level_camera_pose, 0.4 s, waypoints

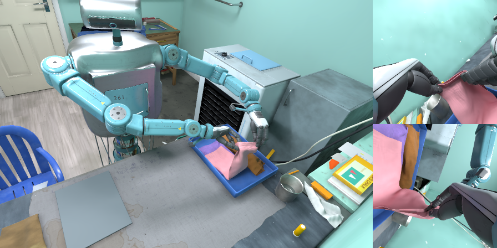R 274 632 634, 76 42 -49, 59 -12 80, 0, tips 12 41 124, 23 48 125, 1 51 127. L 360 606 636, 8 86 -50, -25 50 83, 0, tips 15 -38 125, 21 -50 125, 4 -48 125. Base. Camera 814, 6 64 77, 100 -9 0
R569658409576542451559488580000t500500500i500500500m500500500 L590652409508586450475550583000t500500500i500500500m500500500 B500500500

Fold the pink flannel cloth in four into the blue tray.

R569659408576542451559488580000t506524490i496485493m504488493 L590653409508586450475550583000t503472488i498518491m501508496
